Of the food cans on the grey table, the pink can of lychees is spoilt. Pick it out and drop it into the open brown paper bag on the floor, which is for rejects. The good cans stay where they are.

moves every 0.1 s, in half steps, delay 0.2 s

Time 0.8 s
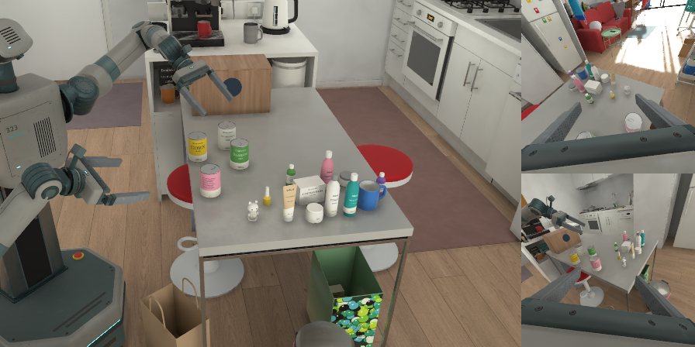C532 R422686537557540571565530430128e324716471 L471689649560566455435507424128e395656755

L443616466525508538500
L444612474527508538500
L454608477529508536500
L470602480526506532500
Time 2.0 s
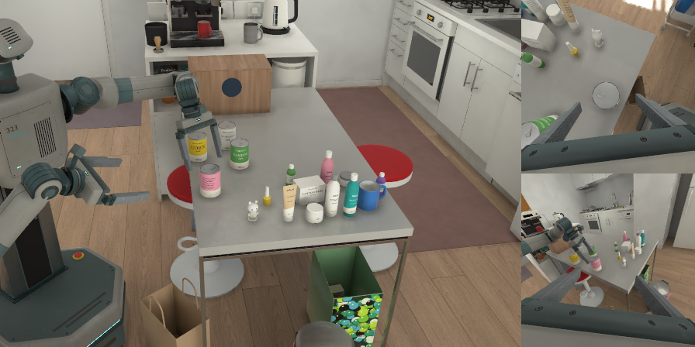C532 R422686537557540571565530430128e324716471 L461733638524594476428500431128e428695733

hold
hold
L496496500
L494496500
hold
L496496500
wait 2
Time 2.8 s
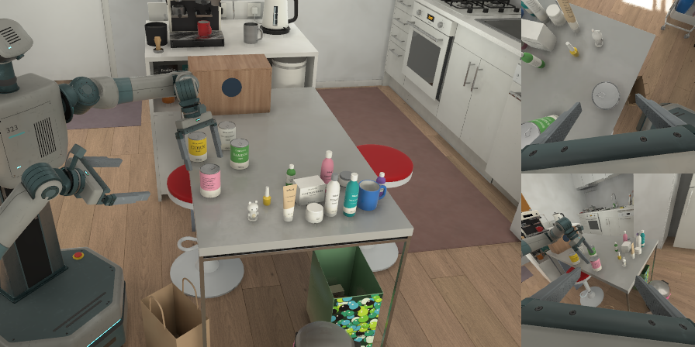C532 R422686537557540571565530430128e324716471 L460732638524594476428500431128e427695733

L500500500500500500495
L504514496
L509532491500498500493
L515550487
L517562485500500500495
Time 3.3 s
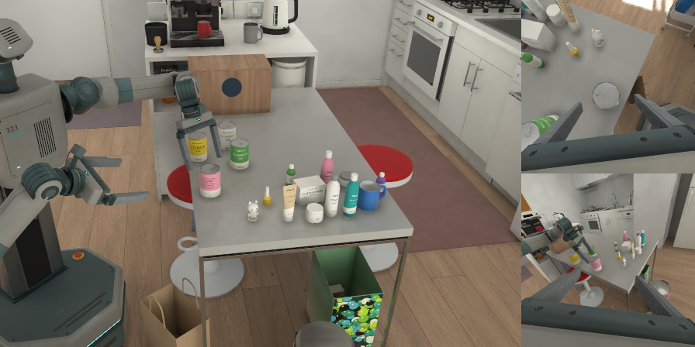C532 R422686537557540571565530430128e324716471 L461734637524594476428500431116e428696733

L517562485500500500500
L515556485
L509540487
L505528492500500500497
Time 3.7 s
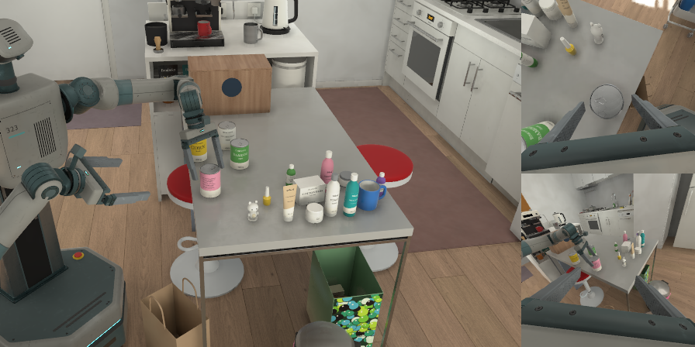C532 R422686537557540571565530430128e324716471 L464744635523594476428500430111e428702731

L504516496
L502510496
L500506498
hold
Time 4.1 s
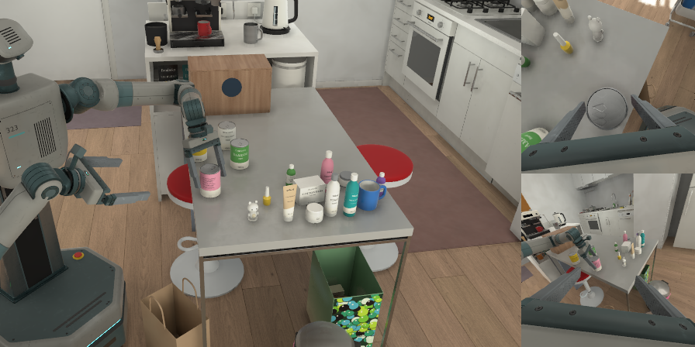C532 R422686537557540571565530430128e324716471 L466750633523594476428500430108e428704730

hold
L498498500500500498460
L498496500500500498460
L498496500500500500460
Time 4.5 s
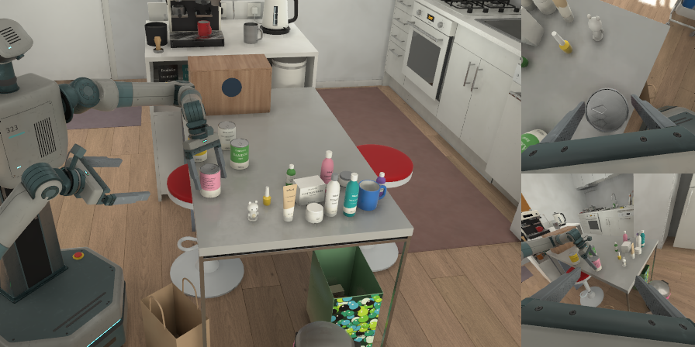C532 R422686537557540571565530430128e324716471 L466751633523594476428500430108e428704730

L498498500500500500460
L498496498500500500490
L498498498500500500490
L498496500500500500490
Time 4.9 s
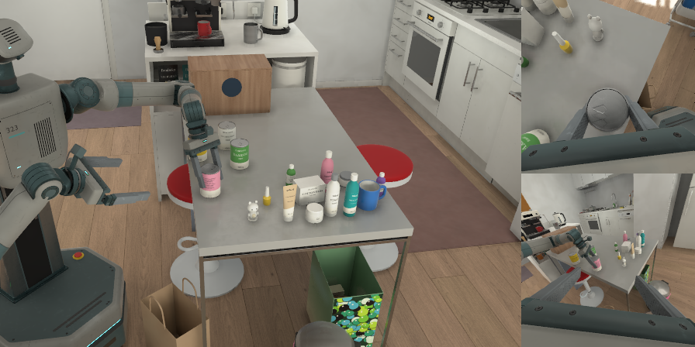C532 R422686537557540571565530430128e324716471 L466751633524594476428500430073e428704730

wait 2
Le502496500
R496490500e500494500 L498490500e502490498
R496478500e500482500 L498478500e502478498
R496462498e500466500 L496460498e502466498
